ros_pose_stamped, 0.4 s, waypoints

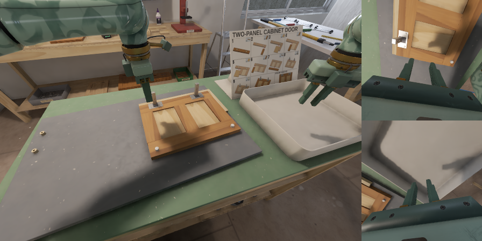R 537 -426 143, 0 0 -100, -32 -95 0, 24. L 553 111 158, 1 -2 -100, -94 -34 0, 41. Base. Head 0 47. Camera 188 0 417, 69 0 -73, 0 -100 0
right_pose: {position: {x: 0.5371, y: -0.4256, z: 0.1433}, orientation: {x: 0.986, y: -0.165, z: 0.001, w: 0.000}}
right_gripper: {position: 0.0245}
left_pose: {position: {x: 0.5533, y: 0.1109, z: 0.1583}, orientation: {x: 0.819, y: -0.573, z: 0.007, w: 0.005}}
left_gripper: {position: 0.0405}
base: {forward: 0.0000, left: 0.0000, turn_left: 0.000}
head: {pan: 0.000, tilt: 0.813}

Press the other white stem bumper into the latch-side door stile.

right_pose: {position: {x: 0.5372, y: -0.4260, z: 0.1430}, orientation: {x: 0.986, y: -0.165, z: 0.000, w: 0.000}}
left_pose: {position: {x: 0.5542, y: 0.1189, z: 0.1600}, orientation: {x: 0.819, y: -0.573, z: 0.001, w: -0.001}}
base: {forward: 0.0000, left: 0.0001, turn_left: 0.000}
